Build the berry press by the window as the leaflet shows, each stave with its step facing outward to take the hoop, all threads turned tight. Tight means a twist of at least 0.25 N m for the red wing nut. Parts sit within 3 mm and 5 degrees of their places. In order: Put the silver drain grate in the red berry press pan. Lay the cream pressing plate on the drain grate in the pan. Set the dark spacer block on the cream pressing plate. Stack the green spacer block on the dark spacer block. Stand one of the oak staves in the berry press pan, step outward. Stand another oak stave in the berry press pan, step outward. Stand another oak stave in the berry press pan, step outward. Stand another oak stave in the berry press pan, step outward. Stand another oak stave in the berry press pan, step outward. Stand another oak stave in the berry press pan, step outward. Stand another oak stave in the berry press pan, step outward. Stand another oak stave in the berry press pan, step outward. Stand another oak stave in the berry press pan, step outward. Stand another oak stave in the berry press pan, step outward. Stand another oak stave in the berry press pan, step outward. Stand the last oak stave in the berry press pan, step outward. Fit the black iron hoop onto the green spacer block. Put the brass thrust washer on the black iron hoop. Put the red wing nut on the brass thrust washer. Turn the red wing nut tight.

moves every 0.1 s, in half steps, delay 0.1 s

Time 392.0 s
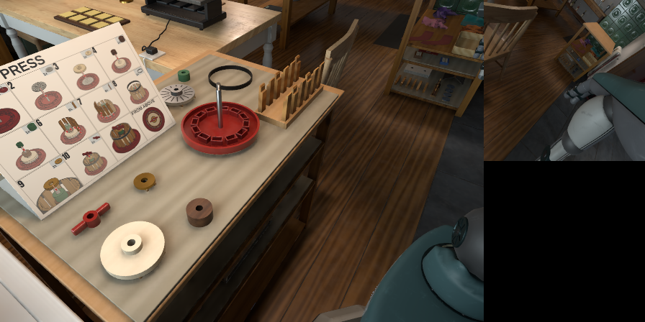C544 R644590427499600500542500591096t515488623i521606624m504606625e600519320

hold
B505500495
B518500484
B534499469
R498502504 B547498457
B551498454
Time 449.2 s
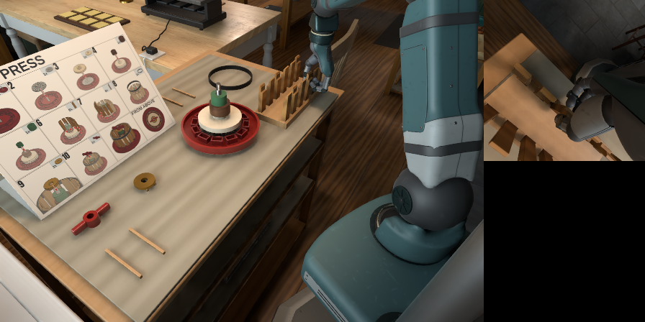C544 R548621466449580532568560458005t518549619i523568597m504570602e571531377

R467408516
R453398515498500500500
R443398508
R427416485498500500500
R413438459496498498500
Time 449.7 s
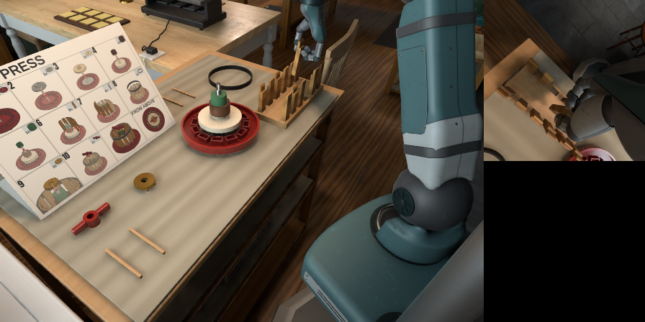C544 R535595467449580531568560457005t518549619i523568597m504570602e567530375

R408464437496498498500
R409486425496498498500
R412496417
R412502415496498498500
R418512412496498496500
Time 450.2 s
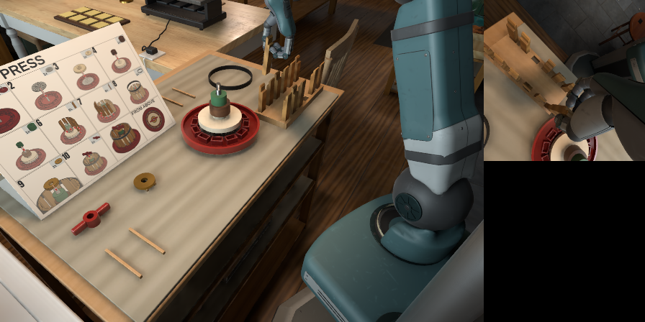C544 R511591447451582528569557456005t518549619i523568597m504570602e561527366

R426526410
R447546410498500498500
R469564411498500498500
R488580423498498498500
R497582436
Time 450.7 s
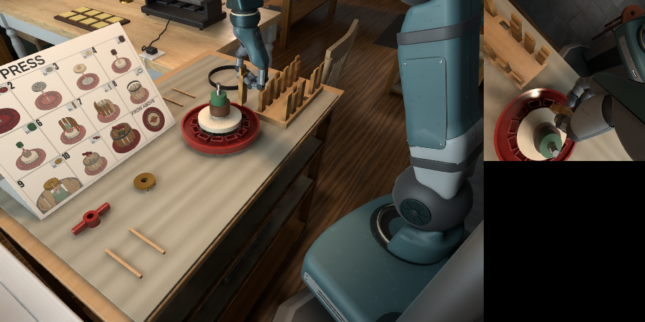C544 R498604424453584527571555455005t518549619i523568597m504570602e559524356

R501568460
R503548484
R502526498
R502508502
hold
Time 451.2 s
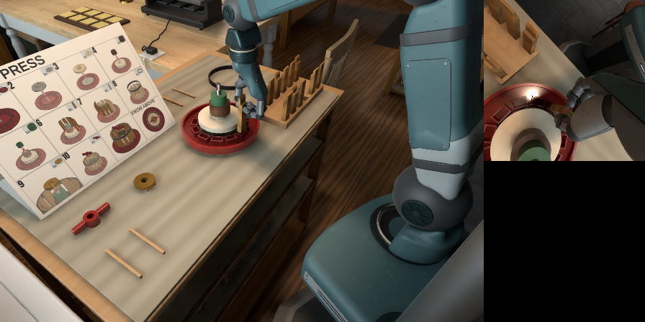C544 R498615419453584527571554456005t518549619i523568597m504570602e559524356

hold
R500504502
R500510502
R500514500
R500516500
R500516500
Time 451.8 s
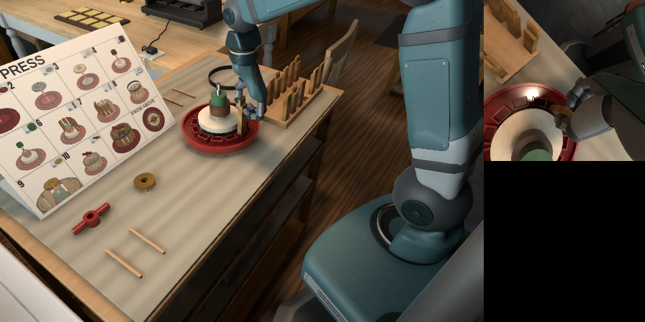C544 R498617419453584527571554456005t518549619i523568597m504570602e558524356

R500516500
R502510500500500500500
hold
hold
hold
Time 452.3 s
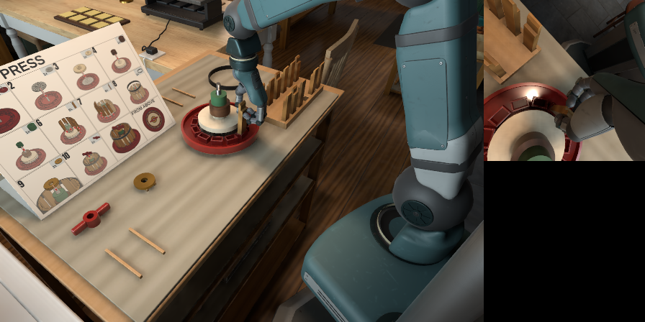C544 R499620419453584527571554456005t518549619i523568597m504570602e558525357

Rt499491504i500499500
Ri500499500
Rt499490504i500501500
Rt498490503i500501500m500501500
Rt498492502
hold
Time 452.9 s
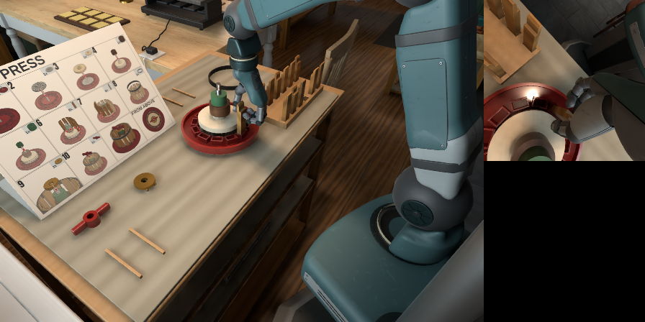C544 R499620419453584527571554456015t516538624i523568597m504569602e558525357

Rt499499500
Rt500501500
hold
hold
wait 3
R502484498
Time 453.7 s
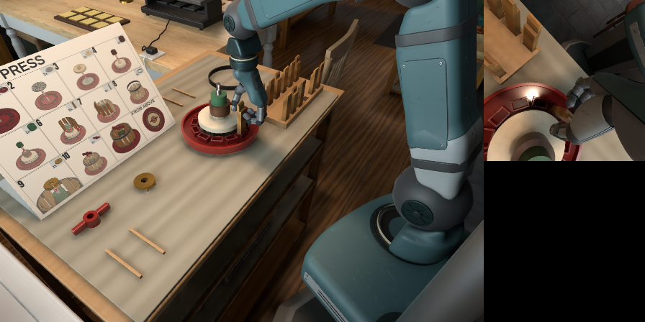C544 R499620419453584527571554456019t515535625i523568597m504570602e558525357

R506470502
R514462521
R523464546502502502500
R535478573504502504500
R545494592506502506500
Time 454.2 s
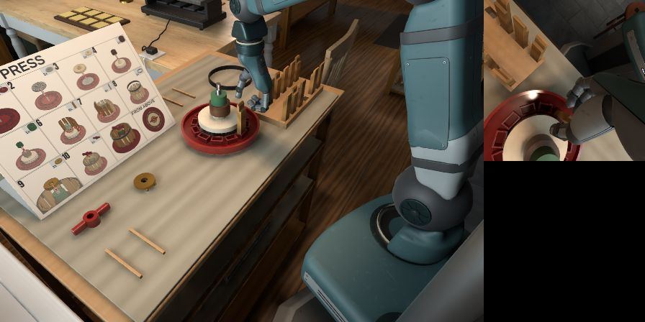C544 R503612428452583528570556456019t515535625i523568597m504570602e560524358

R549506602506502506500
R545516596506502504500
R533538569506502504500
R519556542
R506552521
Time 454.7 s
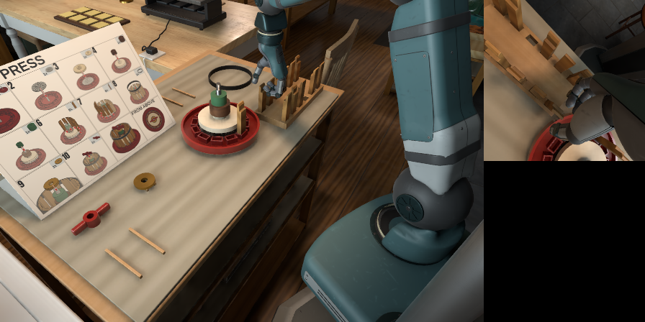C544 R513619448449580532568560457019t515535625i523568597m504570602e560528369

R499538510
R498520502
hold
hold
hold
Rt501509497
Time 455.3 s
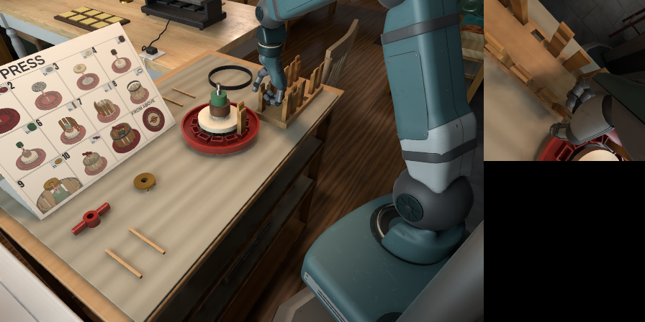C544 R513624450449580532567560457019t515535625i523568597m504570602e559530371

Rt501510497
Rt501510497
Rt502509496
Rt502509496
Rt502509496
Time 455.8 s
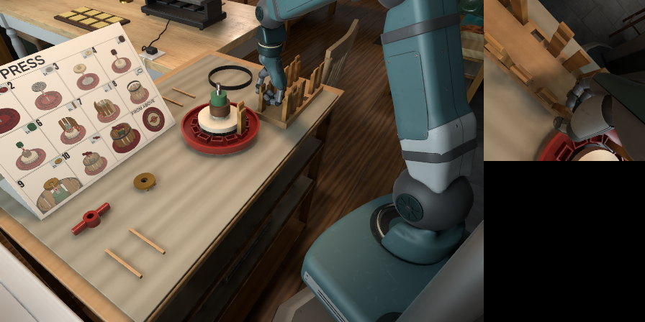C544 R513624450449580532567560457008t517547621i523568597m504570602e559530371

Rt502509495
Rt501509495m500499500
hold
hold
R498486500t502506497
R496468496500496500500
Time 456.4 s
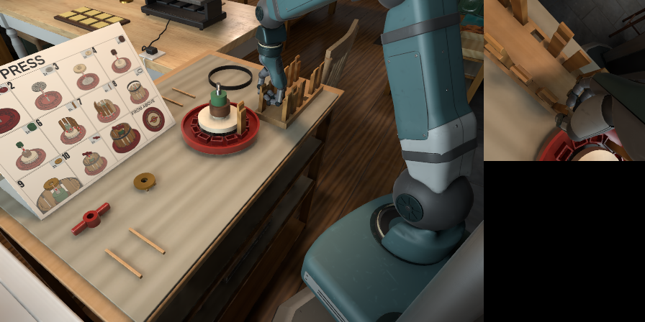C544 R513624450449580532568560457005t518551619i523569597m504571602e559530371

R488452477500482500500
R477446456498466500500
R465450437496452498500
R459460425494444498500
R459482427494444498500t500506497
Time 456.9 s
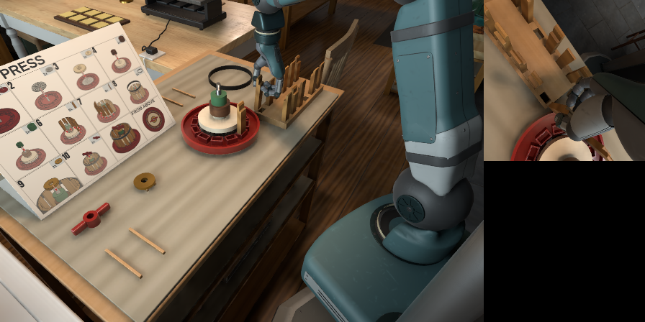C544 R508613441444581519576559472005t518550619i523569597m504571602e560526364

R465502437496452500500
R479520462498470500500
R493528485
R500520498
hold
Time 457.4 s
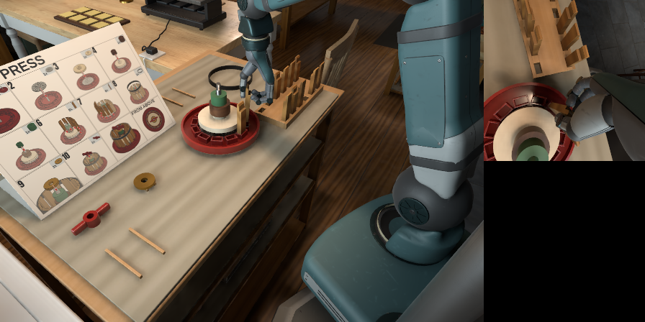C544 R501614427442581498581558498005t518550619i523569597m504571602e560525360

hold
hold
R500504498500498500500
R500508496
R500512496
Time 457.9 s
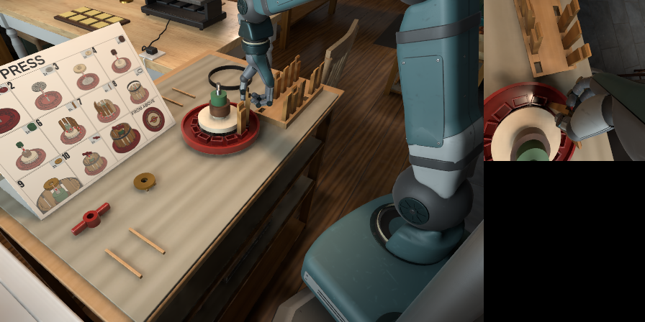C544 R501615427442581497581558498005t518550619i523569597m504571602e560525360

R500516498
R498518500
R498518500
R498512500
hold
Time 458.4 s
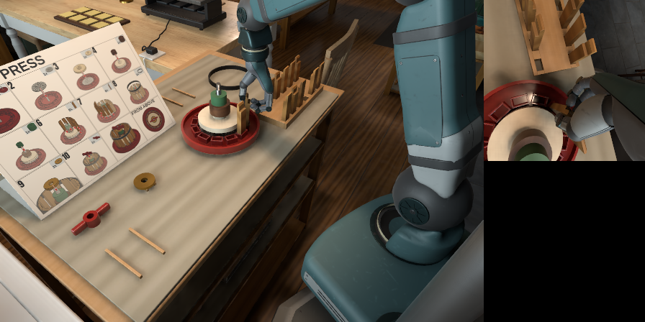C544 R501619426442581497581558498005t518550619i523569597m504571602e559525361

hold
Rt498491504i500499500m500499500
Rt499491504i500499500m500499500
Rt499491504i500501500m500501500
Rt499490503i500501500m500501500
Rt498492502
